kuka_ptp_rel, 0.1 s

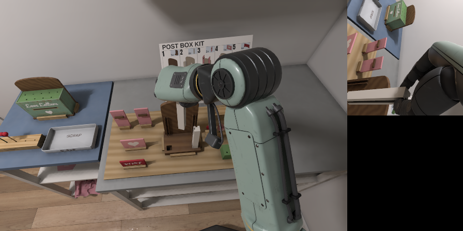R joints -2 6 128 14 -87 -56, 587 54 1134, 42 -28 -86, 60 80 3, 6, tips 20 38 148, 21 73 150, 9 54 76, -13 51 67. Torso joints 815. Base. Camera 283 143 1506, 56 -12 -82, -28 -96 -5

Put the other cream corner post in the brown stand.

PTP_REL {A1 -0.11, A2 -0.54, A3 -2.83, A4 3.17, A5 1.97, A6 -3.72}
GRIP(0.0)
